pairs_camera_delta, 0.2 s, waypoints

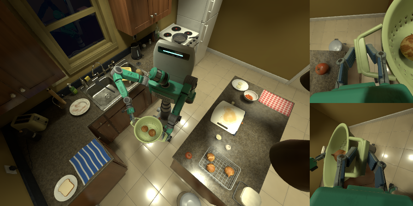R -215 182 1256, 26 96 -12, -46 23 86, 23. L 89 325 1153, -32 91 27, -87 -39 30, 25. Base. Camera 1349, -4 -54 -84

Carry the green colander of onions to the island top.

R: position x=+0 y=-2 z=+1 rotation rx=+0.3 ry=-0.4 rz=+0.5 grip=-23 | L: position x=+0 y=-2 z=+0 rotation rx=-0.1 ry=+0.3 rz=+0.1 grip=-25 | base forward=-55 left=+46 turn_left=+12.6
